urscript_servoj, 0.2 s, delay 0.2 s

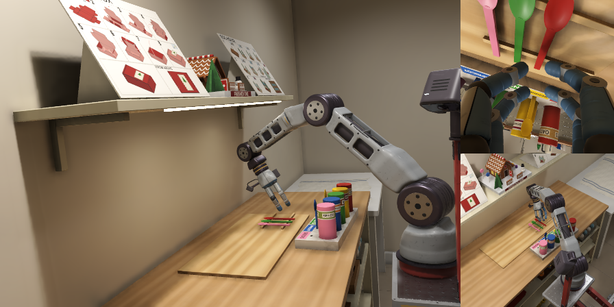R joints 23 43 75 -7 92 51, 797 -239 76, -50 8 -86, 24 -94 -23, 19, tips 18 -18 147, 18 17 146, -18 17 147, -18 -18 147. Torso joints 329. Base. Camera 376 1289 467, 37 -92 -11, -93 -37 -9
servoj([0.3970, 0.7474, 1.3130, -0.1229, 1.6033, 0.8945])
rq_move(216)
set_thumb([0.018, -0.018, 0.147])
set_index([0.018, 0.017, 0.146])
set_middle([-0.018, 0.017, 0.147])
set_ring([-0.018, -0.018, 0.147])
set_torso([0.329])
set_base([0.000, 0.000, 0.0000])

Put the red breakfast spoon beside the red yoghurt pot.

servoj([0.3574, 0.7633, 1.2993, -0.1780, 1.5744, 1.2371])
set_thumb([0.018, -0.019, 0.146])
